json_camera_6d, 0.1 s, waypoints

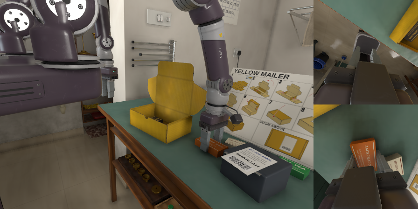R 193 143 616, -3 95 30, 82 -15 55, 57. L -225 -48 791, -3 95 30, 83 19 -52, 34. Base. Camera 328, 4 -95 -30
{"right": {"position": [0.193, 0.143, 0.616], "rotation": [-0.569, -0.263, 0.779, 0.822, -0.146, 0.551], "gripper": 0.057}, "left": {"position": [-0.225, -0.048, 0.791], "rotation": [0.553, -0.235, 0.799, 0.832, 0.192, -0.520], "gripper": 0.034}, "base": [0.000, 0.000, 0.000]}

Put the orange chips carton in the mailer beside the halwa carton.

{"right": {"position": [0.194, 0.120, 0.608], "rotation": [-0.569, -0.262, 0.780, 0.822, -0.146, 0.551], "gripper": 0.055}, "left": {"position": [-0.225, -0.048, 0.791], "rotation": [0.563, -0.238, 0.791, 0.826, 0.195, -0.529], "gripper": 0.034}, "base": [0.000, 0.000, 0.001]}
